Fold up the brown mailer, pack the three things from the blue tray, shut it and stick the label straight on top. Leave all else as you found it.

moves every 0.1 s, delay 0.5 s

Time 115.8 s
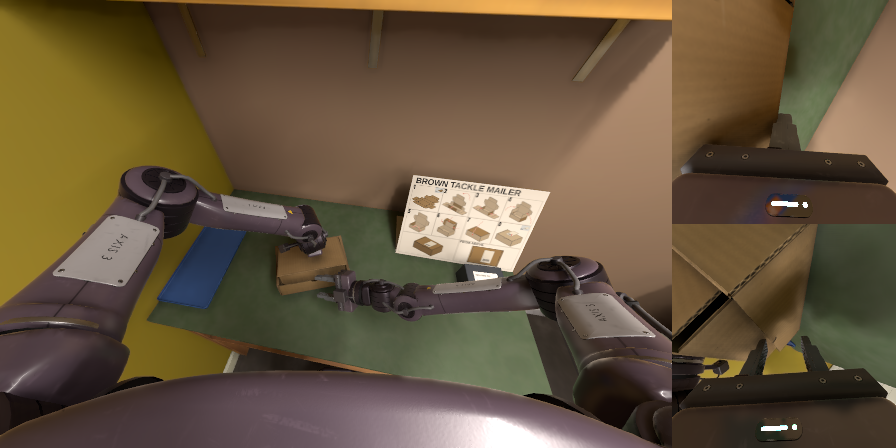C551 R489666324416544532511571431048e599582286 L482665371489580559479440577000e434558313 E502552

R548497489506507498500 L499499499513500502500
R549498490507507498500 L499499499511500502500
R548497490507507499500 L499499499507500501500
R548497489507507498500 L499499498
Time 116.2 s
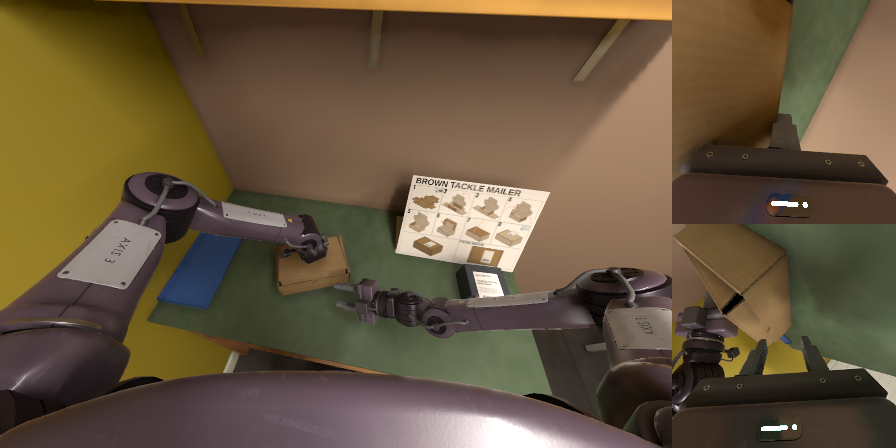C551 R507662315418544536510573432048e614576276 L481664371488570570480429568000e433561312 E502552

R547497489506507498500 L499496496496499499500
R547497489506508498478 L499492493489499498500
R548496490507508498500 L495488493485499497500
R548496490507507498500 L492488492484499496500
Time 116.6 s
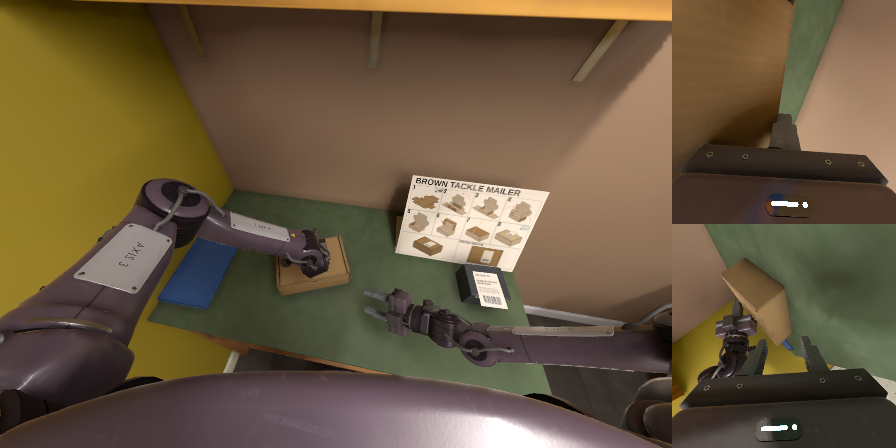C551 R529661310423542548505579439048e625571260 L482664371486556582483418554000e436563312 E502552

R548497490507507498500 L491488491484499496500
R548497489507507498500 L491488491484499496500
R548497489506507498500 L491488491484498496500
R548497490506508499500 L491489491484498497500e492490499
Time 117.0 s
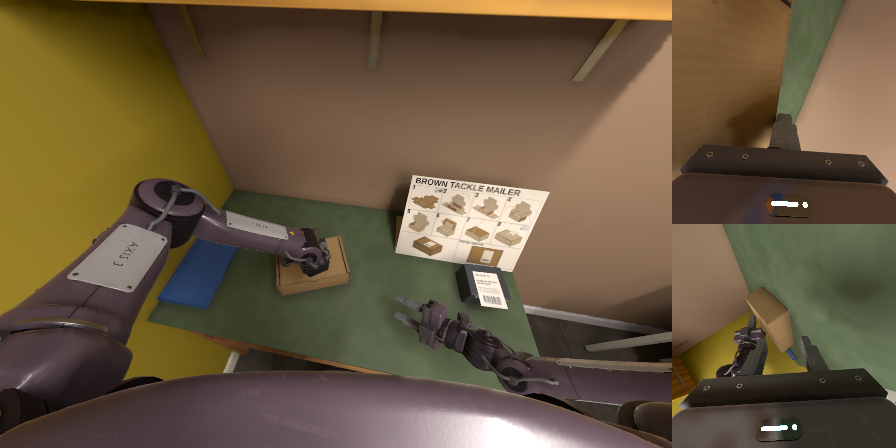C551 R550660305431540560501584446048e630565248 L481662369486561578482421559000e432562312 E502552

R547497491507508499500 L490491490484498497500e493491499
R548498491507507498500 L489491491484498497500e493491499
R548500493507507498500e496514495 L489492490484499496500
R548502496507508498500e495520491 L489493490484499496500
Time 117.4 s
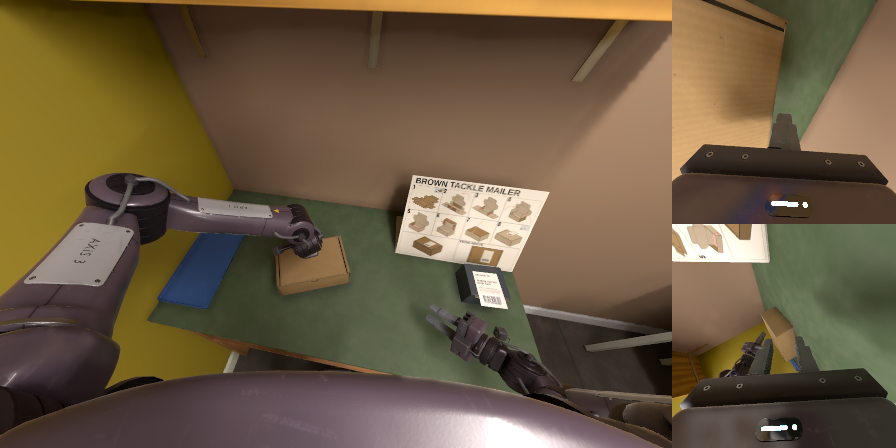C551 R572658301439535571499590455026e632561241 L478657366489579560477440576000e423558310 E502552

R548505499507508498500e492525490 L488494489484498496500
R547507502507507498500e489529487 L488495489484498497500
R544507503506507498500e487530482 L488495490486499497500
R540507504505507498500e485531479 L490496490487499497500
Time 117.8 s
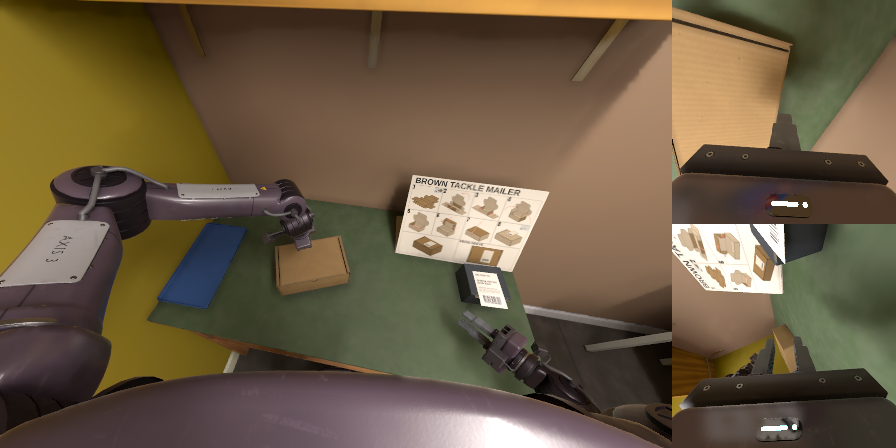C551 R595657297448529580497593464026e632563239 L474652362492592538472461588000e418553309 E502552

R530505502504506499500e485524483 L492496493490499498500
R514502499e492513491 L496498496
R503500500
R500500500
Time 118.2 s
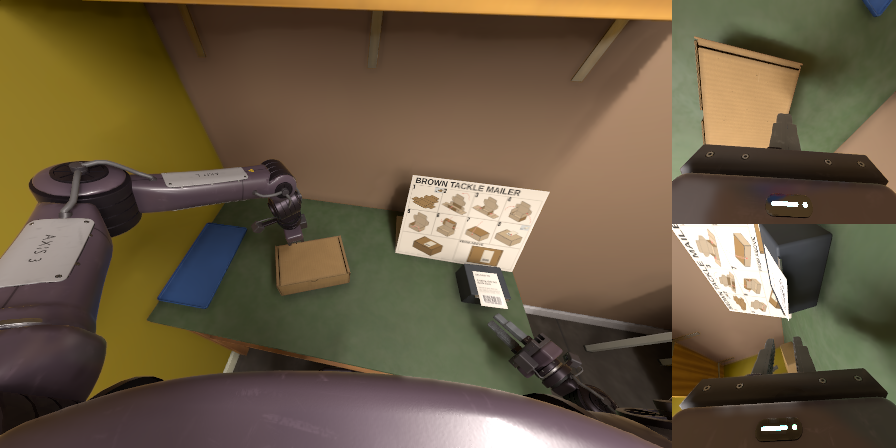C551 R616659296458521588496597475026e628573234 L469650358497599514468486594000e416551309 E502552

hold
hold
L499499499500500499500
hold
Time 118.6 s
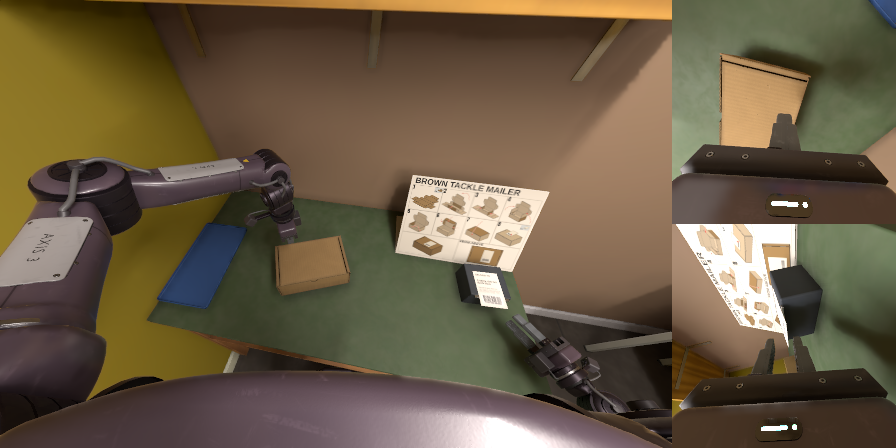C551 R629661297464517592496598480026e623583227 L467648355500600500467500594000e416551309 E502552

R498498499500500499500
R497498499
hold
hold
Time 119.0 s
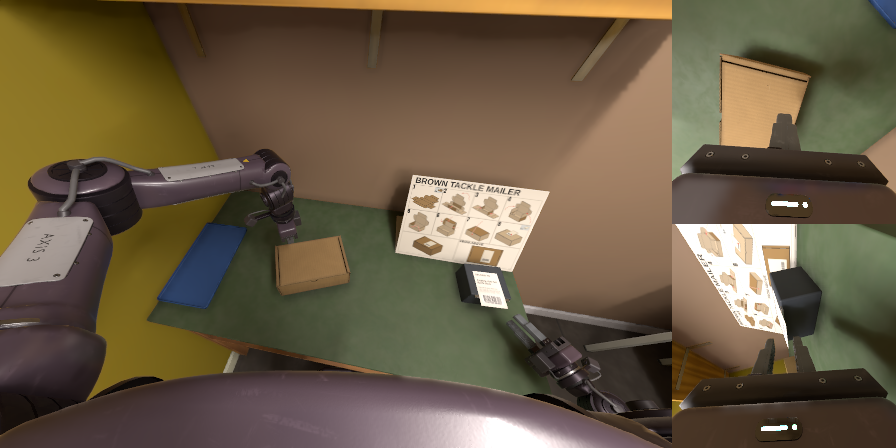C551 R629661297464517592496598480026e623583227 L467648355499600500467500594000e416551309 E502552

R498499502
R494502513
R489504523e500501502
R489503522
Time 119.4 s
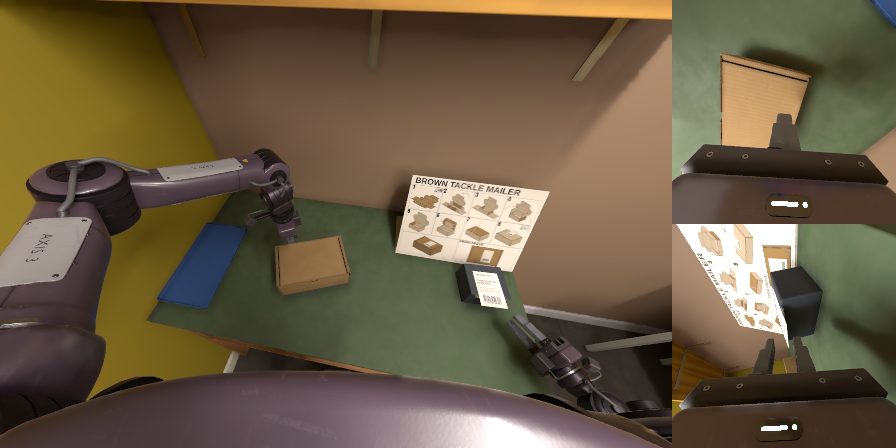C551 R629661297465517592497598480026e623582227 L467648355500600500467500594000e416551309 E502552

R492501516
R496500508
hold
hold
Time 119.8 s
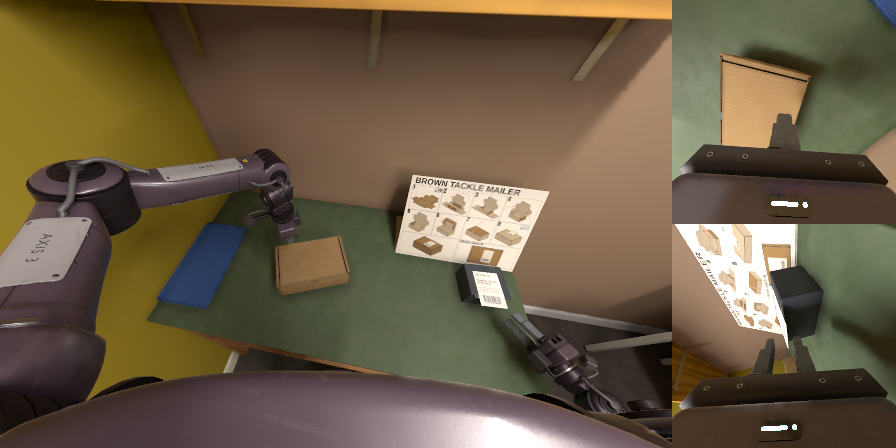C551 R628662300465517592497598481026e623582228 L467648355500600500467500594000e416551309 E502552

R499499499500500500474
hold
hold
hold
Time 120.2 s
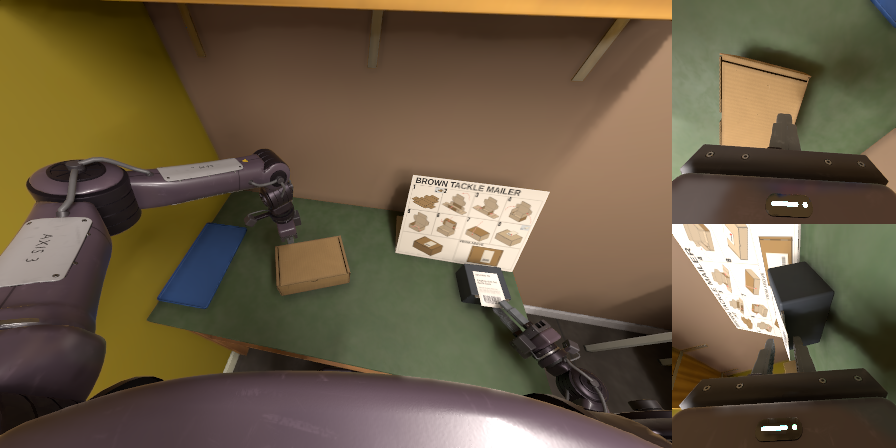C551 R625663307465517592497598480026e624582229 L467648355500600500467500594000e416551309 E502552

hold
hold
hold
hold
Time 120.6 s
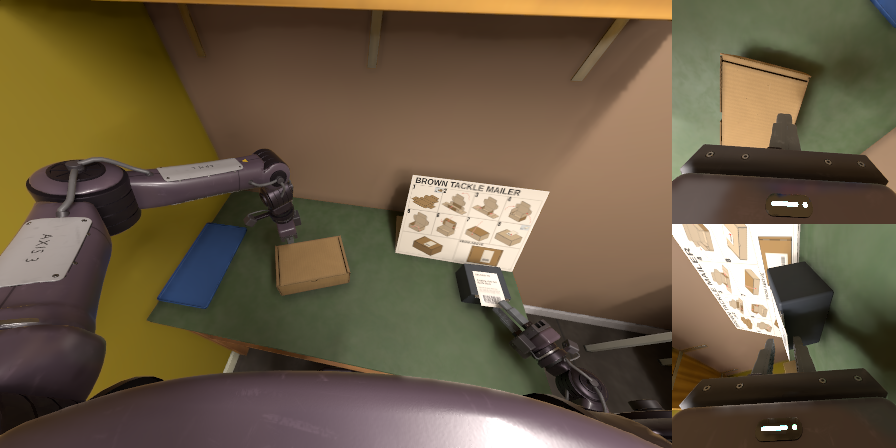C551 R625663307465517592497598480026e624582229 L467648355500600500467500594000e416551309 E502552

R499500498
R499497498
R499492498
R499483499
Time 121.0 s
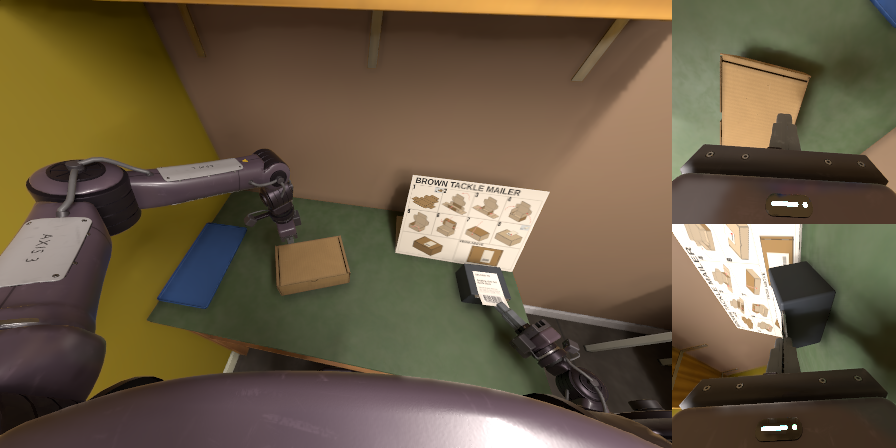C551 R625663308465517592497598481000e624582229 L467648355500600500467500594000e416551309 E502552

R499476499 L498499498
R499469499
R499467500
R499479500
hold
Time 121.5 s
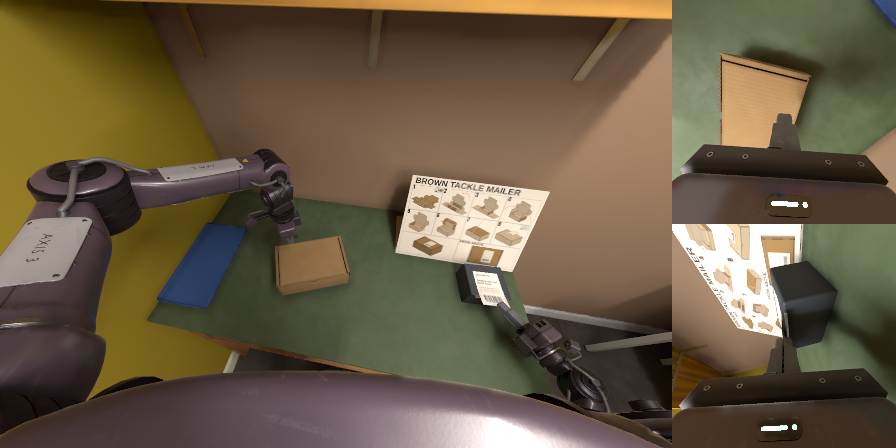C551 R625661307465517592497598481000e625580229 L467648355500600500467500594000e416551308 E502552

R499498499
hold
R495499500
R477499504501498500500
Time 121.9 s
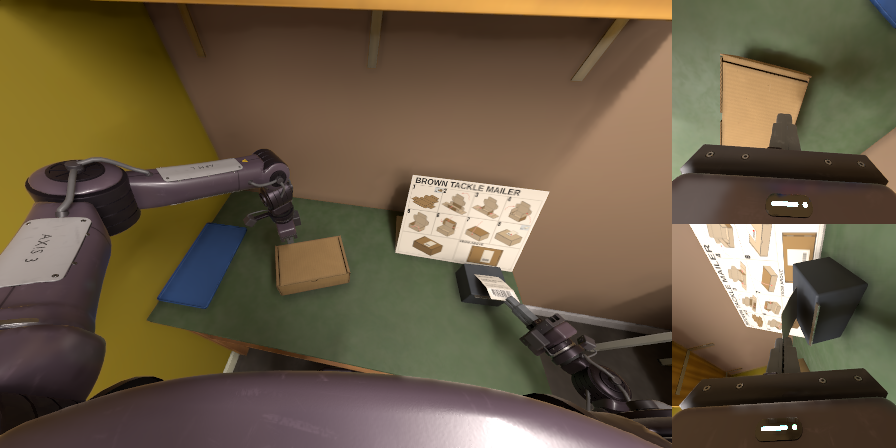C551 R625649308465518592497598480000e631566230 L466648355500600500467500594000e416551309 E502552

R457499509500497500500
R448498511500496500500
R447498511500496500500
R448498511500496500500
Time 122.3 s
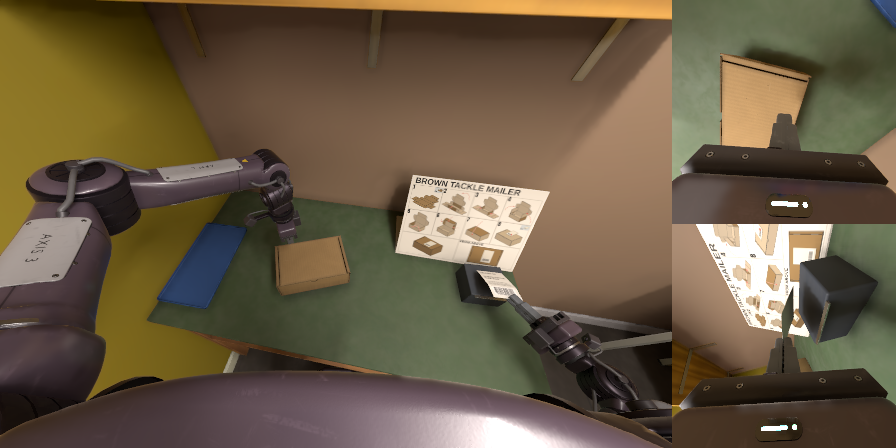C551 R625648308465517592497598480000e631564230 L467648355500600500467500594000e416551309 E502552

R448498511500496500500
R448499511500496500500
R448499510500496500500
R448498511500496500500
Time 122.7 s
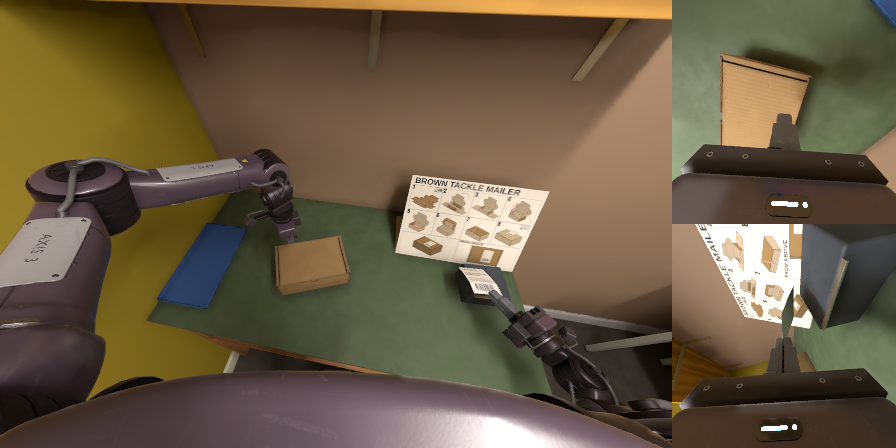C551 R609648311461517591497598480000e632563231 L466648355500600500467500594000e416551309 E502552

R448499511500495500500
R448499511500495500500
R449498510500496500500
R448498510500496499500
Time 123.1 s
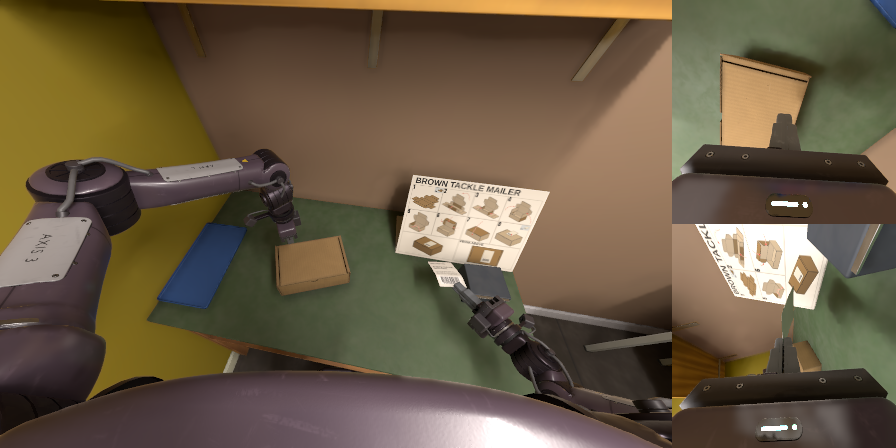C551 R586647317456517588498598480000e631565232 L467648355500600500467500594000e416551309 E502552

R448499511500496499500
R448499511500496500500
R449499510500496500500e483525516
R449498510500496500500
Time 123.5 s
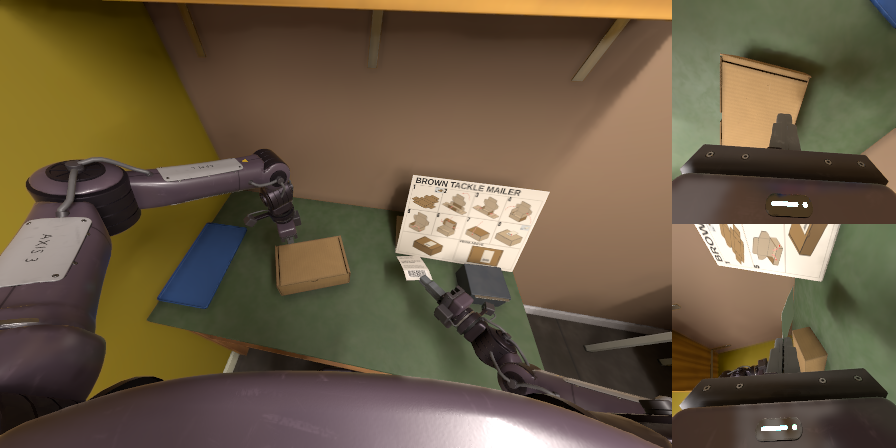C551 R564647323450517585499598480000e629573234 L467648355500600500467500594000e416551309 E502552

R449499511499496500500
R449499510499496500500
R449499510500496500500
R448499510500496500500
